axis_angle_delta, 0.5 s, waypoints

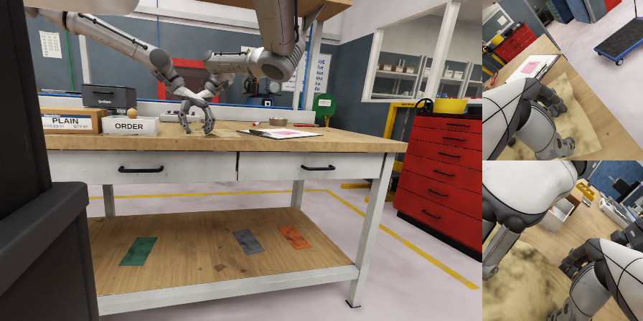R 696 -214 867, 0 1 -100, 0 100 1, 64, tips 12 7 134, 25 87 135, 6 88 135, -11 88 131. L 567 -212 866, 0 -2 -100, 0 100 -2, 46, tips 15 -25 133, 25 -88 136, 6 -89 135, -11 -86 131. Camera -224 -185 967, 94 -23 -25, -22 -97 6

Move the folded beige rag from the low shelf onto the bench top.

right position: 0.0 1.4 -0.3; rotation: 0.98 0.20 0.06 0.6; gripper: 4.2; thumb: 0.1 1.1 0.0; index: 0.0 0.0 0.0; middle: 0.0 0.0 0.0; ring: 0.0 0.0 0.0
left position: 0.0 1.4 -0.2; rotation: 0.89 0.45 -0.06 0.2; gripper: 4.7; thumb: -0.1 0.3 0.1; index: 0.0 0.2 0.0; middle: 0.0 0.2 0.0; ring: 0.0 0.4 0.0
